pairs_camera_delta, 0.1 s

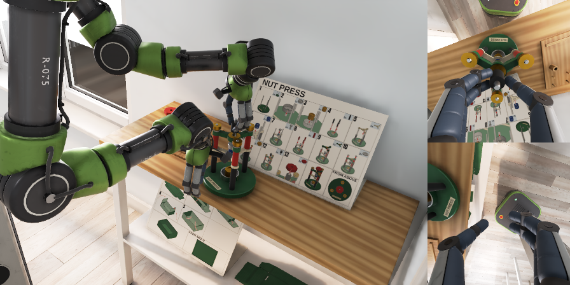R -45 112 1000, -7 84 54, -28 51 -81, 35, tips 0 -26 145, 12 25 146, -12 25 146. L 62 -56 1108, -6 83 55, -52 -50 70, 21, tips 0 19 146, 12 -19 147, -12 -19 147. Base. Camera 770, 7 -84 -55

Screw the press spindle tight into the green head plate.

R: grip=+1 thumb thumb_x=+0 thumb_y=-1 thumb_z=+0 index index_x=+0 index_y=+1 index_z=+0 middle middle_x=+0 middle_y=+0 middle_z=+0 | L: position x=+0 y=+0 z=+0 rotation rx=-0.2 ry=+2.5 rz=+1.7 grip=-16 thumb thumb_x=+0 thumb_y=-3 thumb_z=+0 index index_x=+0 index_y=+3 index_z=+0 middle middle_x=+0 middle_y=+4 middle_z=+0 | base forward=+0 left=+0 turn_left=+0.0
